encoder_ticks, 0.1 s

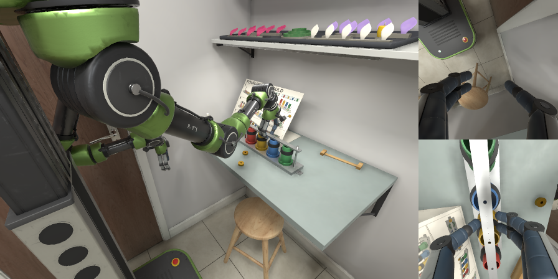R joints -22 43 61 -13 -68 -157, 723 15 974, -4 2 -100, -100 0 4, 26, tips 0 -22 145, 12 20 146, -12 21 147. L joints -8 -39 133 -41 -77 -104, 271 271 860, 10 3 -99, 46 89 7, 56, tips 0 37 145, 12 -36 147, -12 -37 147. Torso joints 665. Base. Camera 51 -568 1484, 43 74 -52, 84 -54 -8
1801,2533,2744,1899,1273,266,26,0,-22,145,12,20,146,-12,21,147,1952,1604,3560,1580,1175,867,56,0,37,145,12,-36,147,-12,-37,147,665,0,0,2048

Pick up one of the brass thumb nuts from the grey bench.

1802,2534,2753,1900,1263,263,27,0,-23,145,12,21,146,-12,22,147,1952,1604,3560,1580,1175,867,57,0,37,145,12,-36,147,-12,-36,147,665,0,0,2048
